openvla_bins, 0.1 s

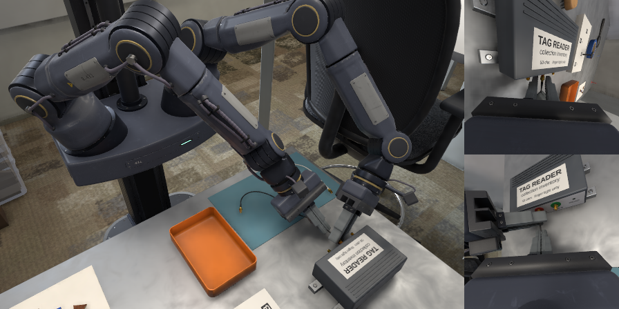R 202 160 750, 62 75 23, -75 65 -12, 0. L 226 178 728, -48 88 5, -57 -27 -77, 14. Base. Camera 662, -2 -75 -66

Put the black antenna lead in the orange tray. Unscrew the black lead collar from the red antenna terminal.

128 128 128 128 128 128 0 127 128 127 150 147 106 33 128 128 128
